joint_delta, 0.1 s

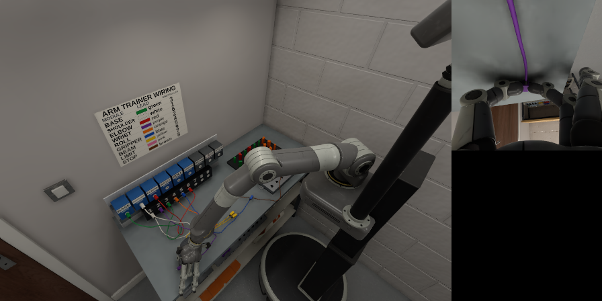R joints -63 75 -2 75 -93 -13 4, 376 678 6, 7 50 -86, -95 30 9, 6, tips 0 -18 156, 30 107 171, 0 12 159, -30 104 172. Torso joints 965. Base. Camera -53 759 1084, 56 -49 -67, -68 -74 -2

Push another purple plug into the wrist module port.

R497479496518496494511494t500516492i500497501m500473481r500495502 B500500500
